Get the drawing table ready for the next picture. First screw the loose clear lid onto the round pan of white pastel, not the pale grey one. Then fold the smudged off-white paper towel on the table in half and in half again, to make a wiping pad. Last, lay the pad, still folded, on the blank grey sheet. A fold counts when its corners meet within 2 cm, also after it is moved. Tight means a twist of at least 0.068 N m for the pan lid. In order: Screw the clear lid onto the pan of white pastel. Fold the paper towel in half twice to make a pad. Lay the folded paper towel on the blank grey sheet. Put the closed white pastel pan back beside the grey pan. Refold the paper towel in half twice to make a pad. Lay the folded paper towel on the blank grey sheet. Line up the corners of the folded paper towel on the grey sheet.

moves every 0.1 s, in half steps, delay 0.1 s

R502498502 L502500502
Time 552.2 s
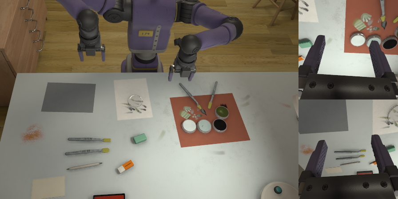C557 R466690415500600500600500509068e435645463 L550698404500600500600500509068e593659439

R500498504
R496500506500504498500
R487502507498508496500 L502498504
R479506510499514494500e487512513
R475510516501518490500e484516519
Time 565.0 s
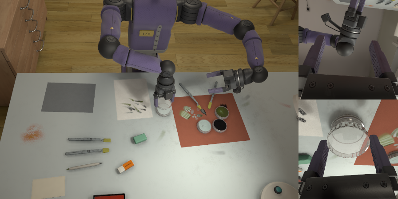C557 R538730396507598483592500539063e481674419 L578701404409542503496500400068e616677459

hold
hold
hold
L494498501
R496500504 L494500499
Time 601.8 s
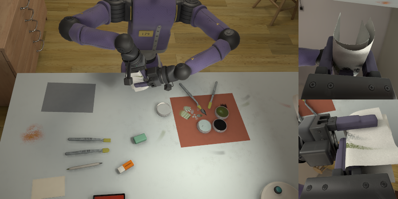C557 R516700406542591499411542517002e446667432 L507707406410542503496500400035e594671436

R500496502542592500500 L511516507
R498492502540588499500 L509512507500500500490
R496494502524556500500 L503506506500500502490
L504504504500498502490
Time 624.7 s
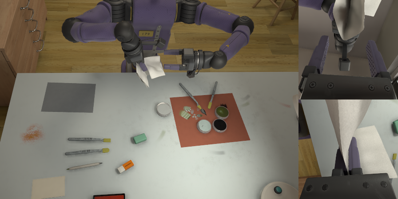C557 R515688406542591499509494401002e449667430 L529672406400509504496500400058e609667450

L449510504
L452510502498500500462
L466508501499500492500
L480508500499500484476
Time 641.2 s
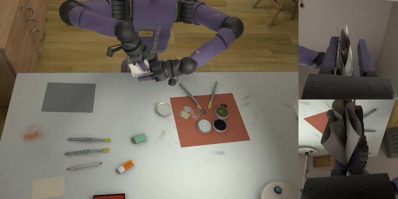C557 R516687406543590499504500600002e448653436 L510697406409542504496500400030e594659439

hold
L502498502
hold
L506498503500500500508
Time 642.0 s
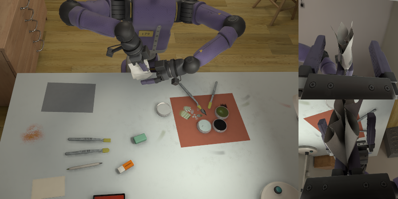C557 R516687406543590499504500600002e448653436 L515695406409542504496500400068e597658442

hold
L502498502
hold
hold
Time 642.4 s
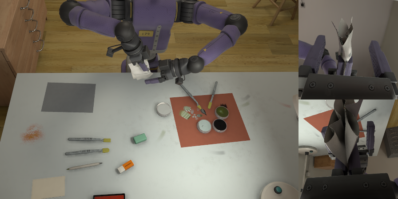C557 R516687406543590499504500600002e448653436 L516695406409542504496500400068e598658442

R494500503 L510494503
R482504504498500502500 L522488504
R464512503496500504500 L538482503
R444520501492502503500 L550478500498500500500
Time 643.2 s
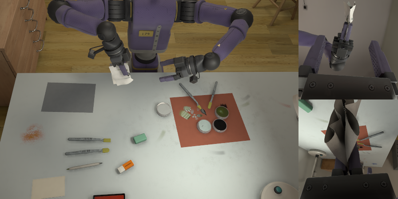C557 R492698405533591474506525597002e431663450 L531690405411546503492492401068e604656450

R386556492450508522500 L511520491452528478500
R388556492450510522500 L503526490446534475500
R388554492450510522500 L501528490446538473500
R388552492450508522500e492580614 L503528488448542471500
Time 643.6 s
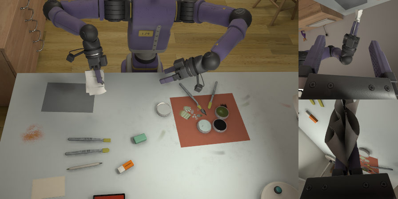C557 R467711403518578440505560580002e422681473 L532695402422563503464459416068e601655447

R392552495452508520500e509570607 L503526488450544472500
R402550496454508518500e518552594 L503526490452546474500
R426550502465508515500e520540566 L505528490456550474500
R453550508475506510500 L505528490458550472500
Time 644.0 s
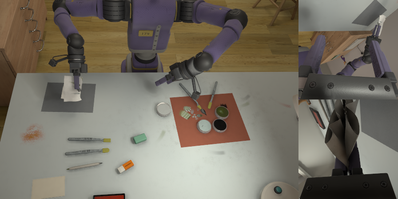C557 R446723402505557418500582557002e425694494 L533702399438579503429446455068e595654443

R477548508485502507500 L505526488462552473500
R493544509494500503500 L505524488464556473500e464496479
R501532508 L505526490468558473500
R501520508498500500500 L505526490472558474500
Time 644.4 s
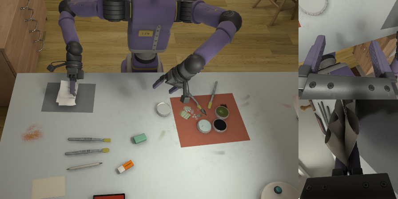C557 R443732403503551414498586551002e428700498 L534708396458591502410458505068e588653439

R501508506 L505524490474560474500
L505524490476562472500
L505524490480564472500
L505524490486564473500
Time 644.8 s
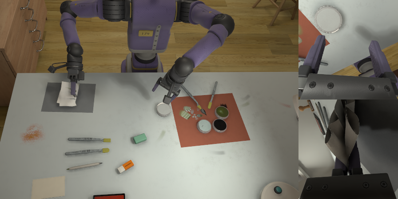C557 R443734403503550414498586550002e429701499 L534714394479598501418481554068e581655434

L507526491490562473500
L507530493492556475500
L510540499494542481500
L514548503497528488500e483516490
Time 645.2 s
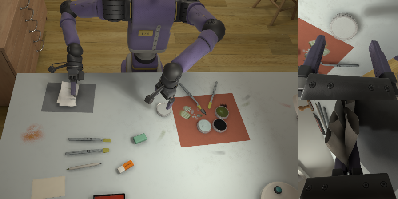C557 R443734403503550414498586550002e429701499 L535721391497600500445498583068e575658431

L512544505499514494500e489518491
L509530507
L505514506
hold
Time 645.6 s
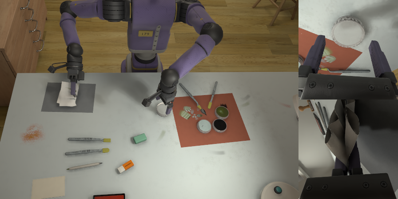C557 R443734403503550414498586550002e429701499 L537729392500600500450500587068e574660430

L502500502
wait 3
R500498500 L504498502
hold
hold
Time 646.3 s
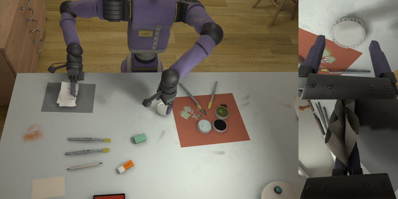C557 R443734403503550414498586550002e429701498 L537729392500600500450500587068e574661430

hold
R502490498500500500518 L505506506
R501482492500500500540 L507516509
R501482490506500501540 L509526509
R501484492514500501540 L509532507
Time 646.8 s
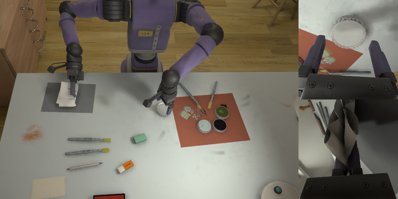C557 R443732402503551414498586551014e427699496 L538731393500600500450500587068e575662430

R500492500522500500539 L505530506
R501498506524500500526 L504524504
R503500514516500501500 L502516504
R502498524508500501507 L502510502500500500487
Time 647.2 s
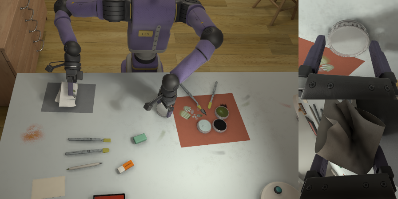C557 R443731401503564423498577564062e424693492 L539738393500600500450500587068e575665429

R501498540508500501500 L502504502
R500496552510500501500
R499486554512500501500
R498472548516500501500
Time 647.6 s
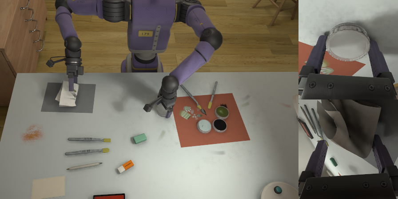C557 R443730411502569428498572569068e426692500 L539739393500600500450500587062e575666429

R499452536522500500500
R502440526524500500500
R503448516518500502500 L502500502500500500490
R501464510510500501500
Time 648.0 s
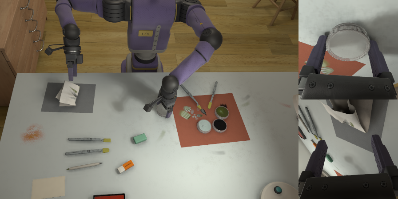C557 R442720418502580440497560580068e426688500 L539739393500600500450500587062e575666429

R501480506506500501500
hold
hold
hold
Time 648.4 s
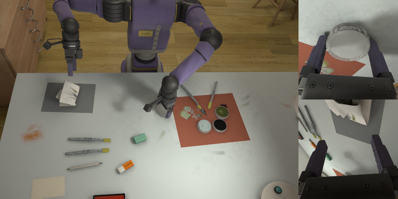C557 R442716419502582443497557582068e425687499 L539739393500600500450500587062e575666429

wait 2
R496500502503504494500 L502492504
R490504501505508490500 L502484502
R482506502511516485500 L508474499500504500500
R476508504516522477500 L517470493500508500500
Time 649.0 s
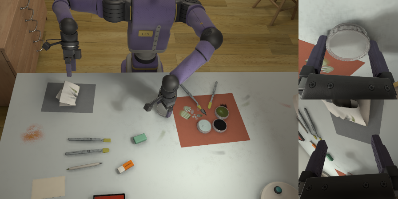C557 R441717418504584445504554584068e425687498 L539737393500600500451500587062e576664429

R472510504518526473500 L536474479500516500500
R467512505520530474500 L555482465500524500500
R468512503522530476500 L572492456500532500500
R468512503524530478500 L579498451500538500500
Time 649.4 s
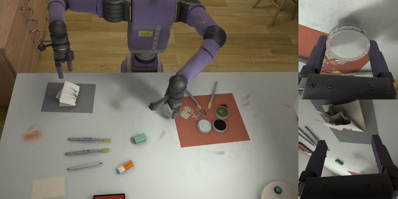C557 R433720419511590457532538587068e423685494 L549732387500600500464500593062e580666430

R469512505524532478500 L574502452498536500500
R469512505524532478500 L566506459498530500500
R470510503524530482500 L544512476498520498500
R472508504521526484500 L525520488498510498500
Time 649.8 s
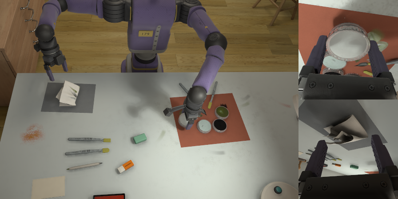C557 R426723419519594471557514581068e422683488 L564733376499600500488500599062e580673429

R480506504517520489500 L510522497500506500500
R488504503510514495500 L502520502500502500500
L501516506
L501510506
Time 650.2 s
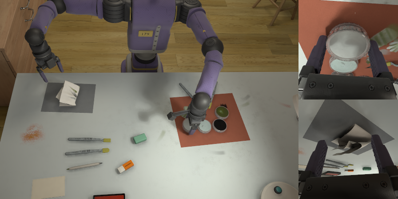C557 R422725419523595479568500573068e422682485 L566738375500600500492500600062e579676428

R502498504500500500500
L502500504
hold
hold
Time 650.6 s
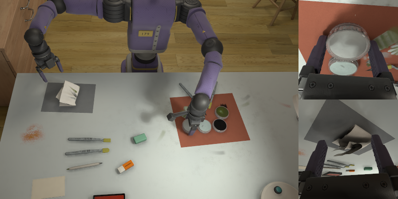C557 R422725420523595479568500573068e422682485 L566739375500600500492500600062e579677428

hold
hold
L502500504500500500510
hold
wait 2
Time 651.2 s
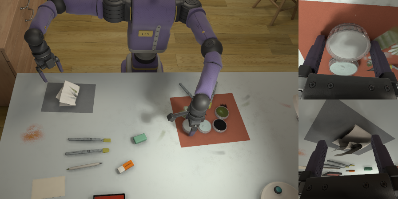C557 R422725419523595479568500573068e422682485 L566739375500600500492500600068e579677428

L499494506
L499486506
L502470504
L502452504
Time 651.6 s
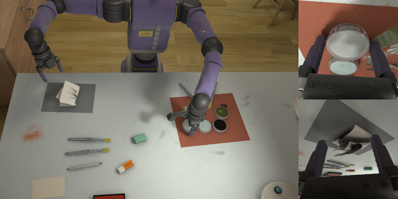C557 R422725420523595479568500573068e422682485 L566737375500600500492500600068e579675428

L501436506
L501426506
L502432504
L502452504
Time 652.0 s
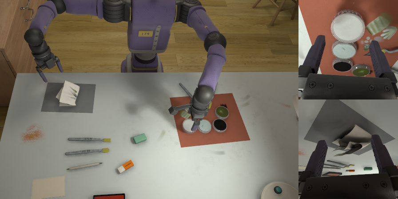C557 R422725420523595479568500573068e422682485 L566723375500600500492500600068e580668430

L502472504
hold
hold
hold
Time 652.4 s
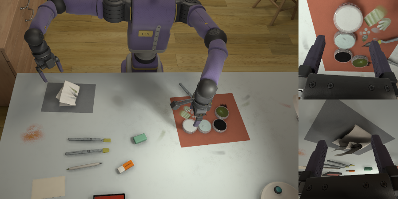C557 R422725420523595479568500573068e422682485 L566718375500600500492500600068e579666430

hold
L501498506
L501500508
hold
hold
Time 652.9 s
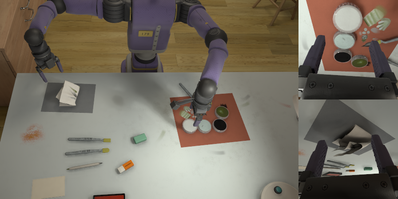C557 R422725420523595479568500573068e422682485 L566718375500600500492500600068e580666430

hold
R502496498500492502500
R504492494502480504493
R505486490503464508500
R505482484503450510500
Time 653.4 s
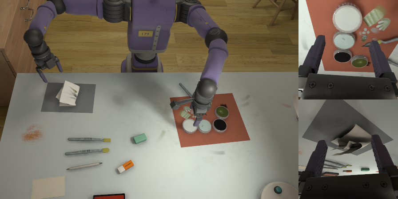C557 R422724418523596482560501580068e421681482 L566718375500600500492500600068e580666430

R508482483503440510500
R510482483503436508495
R512484481505436506500
R514488477503436506500
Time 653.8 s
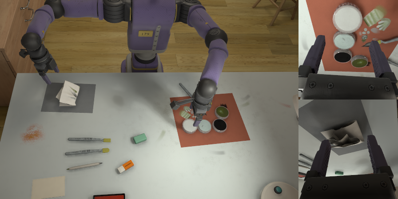C557 R423720414521598496517501598056e422679470 L566718375500600500492500600068e580666430

R518494475504434504500
R522498476504434502494e515488439
R522500476504436500500e519484439 Le488504495
R522502476504436498500e521488440
